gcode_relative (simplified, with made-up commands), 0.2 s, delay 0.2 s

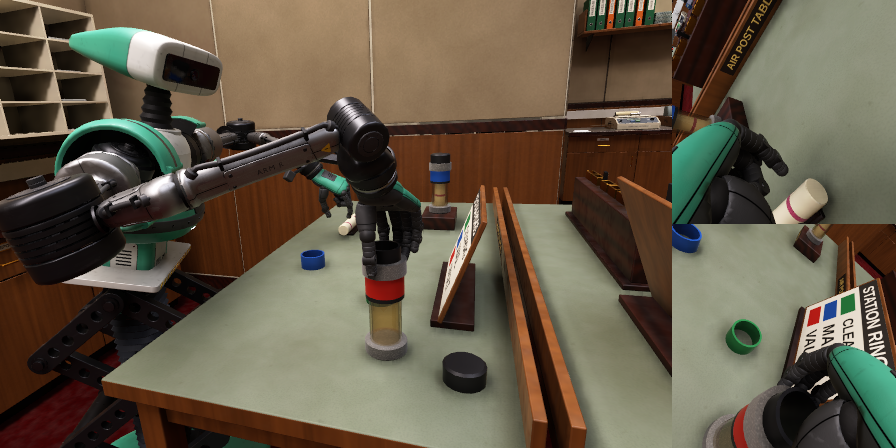R 491 -384 951, 0 -1 -100, 51 86 -1, 57, tips 16 12 125, 21 83 125, 4 84 125, -13 78 122, -28 80 109. L 486 209 873, 12 28 -95, -91 41 1, 30, tips 15 -16 124, 15 -77 126, 6 -44 74, -10 -40 66, -21 -39 60. Base. Camera 383 -944 1171, 8 96 -27, 99 -10 -6

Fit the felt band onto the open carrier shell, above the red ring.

T1 G91 G1 X0.1 Y-0.4 Z0.3 A0.0 B0.0 C0.0 S42.5
T1 M100 (thumb) -0.5 -1.7 0.3
T1 M100 (index) 0.2 1.5 -0.1
T1 M100 (middle) -0.2 1.1 -0.1
T2 G91 G1 X0.0 Y0.0 Z0.0 A0.0 B0.0 C0.0 S30.7
